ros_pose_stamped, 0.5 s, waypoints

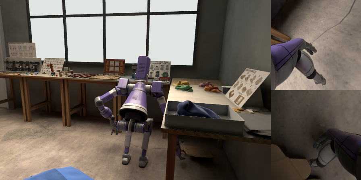R 149 -524 76, 46 -67 -58, -61 23 -75, 39, tips 15 20 124, 24 74 126, 6 74 126, -10 40 66. L 225 330 181, -32 12 -94, -88 32 34, 88, tips 15 5 124, 24 -98 125, 7 -98 125, -10 -41 66. Base. Camera -1720 -425 1165, 95 24 -20, 25 -97 2
right_pose: {position: {x: 0.1487, y: -0.5237, z: 0.0759}, orientation: {x: -0.421, y: 0.784, z: -0.454, w: 0.049}}
right_gripper: {position: 0.0389}
right_thumb: {thumb_x: 0.0153, thumb_y: 0.0197, thumb_z: 0.1244}
right_index: {index_x: 0.0235, index_y: 0.0736, index_z: 0.1256}
right_middle: {middle_x: 0.0063, middle_y: 0.0736, middle_z: 0.1256}
right_ring: {ring_x: -0.0099, ring_y: 0.0399, ring_z: 0.0663}
left_pose: {position: {x: 0.2247, y: 0.3304, z: 0.1814}, orientation: {x: 0.565, y: -0.806, z: -0.144, w: 0.098}}
left_gripper: {position: 0.0879}
left_thumb: {thumb_x: 0.0148, thumb_y: 0.0045, thumb_z: 0.1244}
left_index: {index_x: 0.0238, index_y: -0.0984, index_z: 0.1253}
left_middle: {middle_x: 0.0065, middle_y: -0.0982, middle_z: 0.1251}
left_ring: {ring_x: -0.0095, ring_y: -0.0406, ring_z: 0.0659}
base: {forward: 0.0000, left: 0.0000, turn_left: 0.000}

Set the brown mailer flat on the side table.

right_pose: {position: {x: 0.1778, y: -0.5553, z: 0.0647}, orientation: {x: -0.423, y: 0.777, z: -0.464, w: 0.042}}
right_gripper: {position: 0.0255}
right_thumb: {thumb_x: 0.0148, thumb_y: 0.0245, thumb_z: 0.1245}
right_index: {index_x: 0.0240, index_y: 0.0695, index_z: 0.1254}
right_middle: {middle_x: 0.0063, middle_y: 0.0696, middle_z: 0.1249}
right_ring: {ring_x: -0.0099, ring_y: 0.0407, ring_z: 0.0663}
left_gripper: {position: 0.0881}
left_thumb: {thumb_x: 0.0152, thumb_y: 0.0040, thumb_z: 0.1244}
left_index: {index_x: 0.0237, index_y: -0.0983, index_z: 0.1254}
left_middle: {middle_x: 0.0062, middle_y: -0.0986, middle_z: 0.1251}
base: {forward: 0.0000, left: -0.0002, turn_left: 0.000}
